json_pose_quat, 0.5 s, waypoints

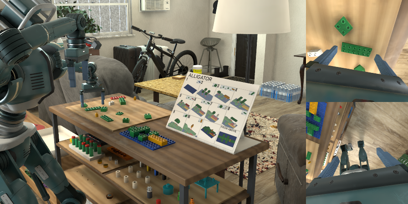R 331 -120 327, 0 0 -100, 0 -100 0, 110. L 130 530 45, -1 0 -100, -79 -61 1, 110. Base. Camera 825 -1292 590, -18 95 -27, 98 18 -1
{"right": {"position": [0.331, -0.120, 0.327], "rotation": [0.000, -1.000, 0.000, 0.000], "gripper": 0.110}, "left": {"position": [0.130, 0.530, 0.045], "rotation": [0.004, 0.897, -0.442, -0.004], "gripper": 0.110}, "base": [0.000, 0.000, 0.000]}

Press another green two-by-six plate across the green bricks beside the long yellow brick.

{"left": {"position": [0.131, 0.530, 0.022], "rotation": [0.002, 0.897, -0.442, -0.001], "gripper": 0.101}}
